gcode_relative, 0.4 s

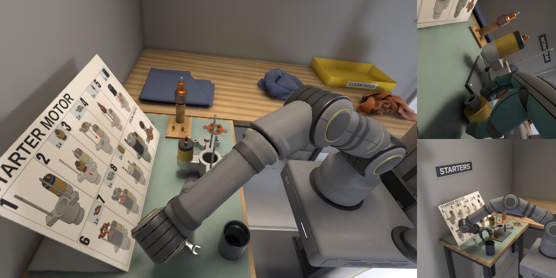R 459 72 30, -33 -21 -92, -11 -96 25, 47, tips 13 9 104, 20 69 105, 5 69 105. Base. Camera 490 357 516, -9 -73 -68, -99 1 12

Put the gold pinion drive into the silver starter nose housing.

G91 G1 X-1.0 Y-1.1 Z-5.0 A0.0 B0.0 C0.0 S32.6
M100 (thumb) 0.0 6.3 0.0
M100 (index) 0.0 -6.9 0.0
M100 (middle) 0.0 -5.5 0.1
